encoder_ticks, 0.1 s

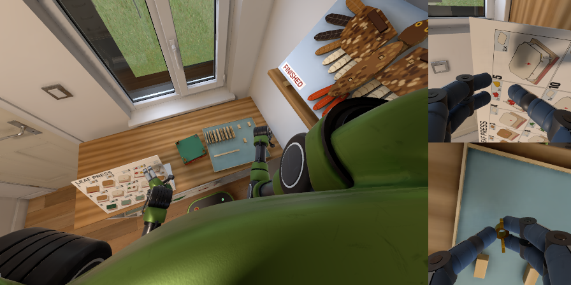R joints 32 -6 91 -32 -61 -127, 370 -464 858, -6 1 -100, -25 97 2, 5, tips 0 -12 145, 12 11 146, -12 10 146. L joints -29 -39 133 -26 -79 47, 365 228 1050, 87 33 -37, -39 0 -92, 18, tips 0 18 146, 12 -17 146, -12 -17 147. Torso joints 787. Base. Head -20 64. Camera 88 -21 1771, 41 -14 -90, -34 -94 0
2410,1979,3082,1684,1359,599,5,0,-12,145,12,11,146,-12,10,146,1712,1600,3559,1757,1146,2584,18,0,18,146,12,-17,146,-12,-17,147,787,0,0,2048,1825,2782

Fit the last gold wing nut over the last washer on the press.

2289,1990,3092,1709,1367,566,0,0,-2,141,12,3,143,-12,2,143,1713,1599,3559,1757,1147,2584,18,0,17,145,12,-17,146,-12,-17,147,787,0,0,2048,1825,2781
